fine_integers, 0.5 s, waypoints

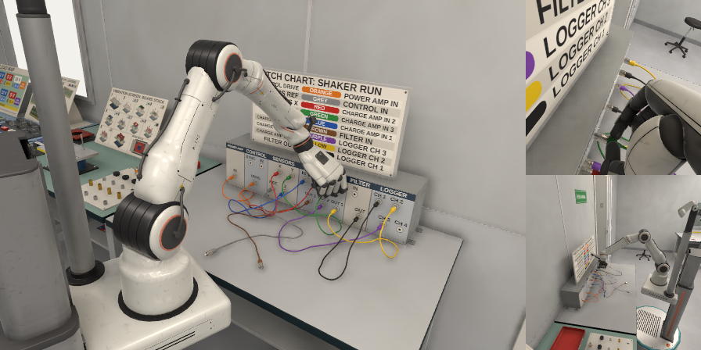R 711 151 115, 26 21 -94, 30 -95 -12, 0, tips 24 53 154, 26 80 156, 9 64 89, -14 61 79, -31 59 72. Base. Camera -153 -669 705, 53 74 -41, 82 -58 3
71091,15058,11475,-29112,-4158,-4341,0,2422,5343,15387,2580,8042,15618,944,6430,8868,-1434,6105,7908,-3135,5942,7205,0,0,0

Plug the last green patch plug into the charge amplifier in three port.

71870,15337,11636,-29066,-4196,-4427,0,2813,7445,14286,3013,5963,14433,944,6431,8813,-1468,6147,7932,-3085,5977,7187,1,28,1
